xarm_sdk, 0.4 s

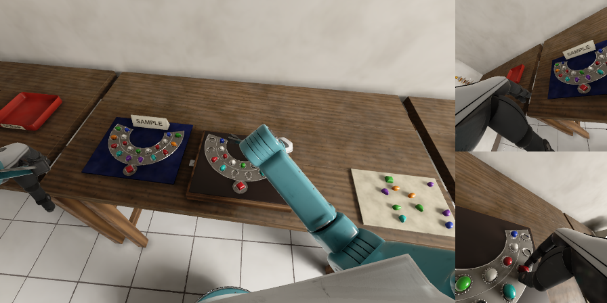R 446 -226 51, 1 -1 -100, 51 -86 2, 4, tips 15 33 125, 16 60 126, 6 44 73. L 412 302 199, 2 1 -100, -94 -34 -2, 96, tips 15 12 123, 21 -106 124, 4 -106 125. Base. Head -12 53. Camera 121 -15 594, 59 -13 -80, -21 -98 0
right.set_servo_cartesian([446.0, -225.5, 50.9, 179.1, -0.1, 30.5])
right.set_gripper_position(33)
right.move_thumb(15.0, 32.9, 124.6)
right.move_index(15.6, 59.6, 126.2)
right.move_middle(6.0, 43.8, 72.5)
left.set_servo_cartesian([412.3, 302.2, 199.4, -178.9, 0.2, -70.2])
left.set_gripper_position(850)
left.move_thumb(15.2, 12.0, 123.1)
left.move_index(21.2, -105.7, 124.2)
left.move_middle(4.1, -106.2, 125.3)
base.move(0.0, 0.0, 0.0)
head.move(-12.1, 53.0)

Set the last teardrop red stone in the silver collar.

right.set_servo_cartesian([445.7, -226.0, 57.5, 179.1, 0.0, 30.5])
right.set_gripper_position(77)
right.move_thumb(15.2, 29.3, 124.6)
right.move_index(15.7, 63.7, 126.1)
right.move_middle(6.0, 43.6, 72.8)
left.set_servo_cartesian([412.4, 302.1, 199.4, -178.9, 0.2, -70.2])
